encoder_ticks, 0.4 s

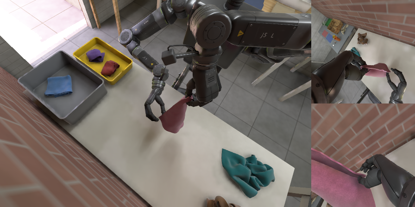R joints 48 36 -72 119 -11 -53 150, 492 16 243, 41 87 -27, 90 -43 0, 20, tips 15 30 124, 21 65 125, 4 66 125, -13 66 122, -27 68 109. L joints 140 12 -118 78 120 -101 117, 458 83 472, -10 -22 -97, -39 -89 25, 0, tips 22 -48 121, 24 -60 127, 4 -50 123, -13 -49 122, -27 -51 109. Torso joints 351. Base. Camera 719 106 892, -38 -20 -90, -60 80 7
2599,2455,1228,3403,1922,1449,3759,20,15,30,124,21,65,125,4,66,125,-13,66,122,-27,68,109,3644,2185,702,2932,3412,900,3383,0,22,-48,121,24,-60,127,4,-50,123,-13,-49,122,-27,-51,109,351,0,0,2048

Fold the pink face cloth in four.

2608,2435,1213,3384,1911,1444,3770,15,16,36,123,21,61,125,4,65,125,-13,60,122,-27,62,109,3645,2184,703,2931,3413,899,3383,0,20,-71,108,20,-36,117,5,-46,120,-13,-50,122,-27,-51,109,350,0,0,2048
